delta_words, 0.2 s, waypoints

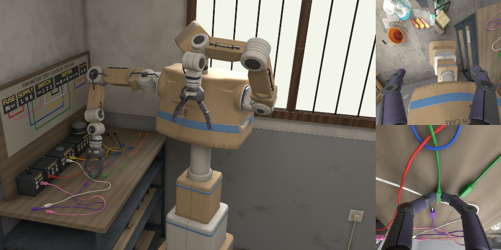R -448 965 1621, -4 96 -29, 99 0 -14, 6, tips 0 -11 145, 0 11 146. L 32 529 1301, 0 100 0, -90 0 44, 126, tips 0 75 146, 0 -74 147. Base. Camera 981, 1 38 92, 100 -3 0

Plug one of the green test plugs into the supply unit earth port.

R down 1 away 1 tipaway 0 close 6t500532479i500454464 L right 0 tipaway 0 B500500500
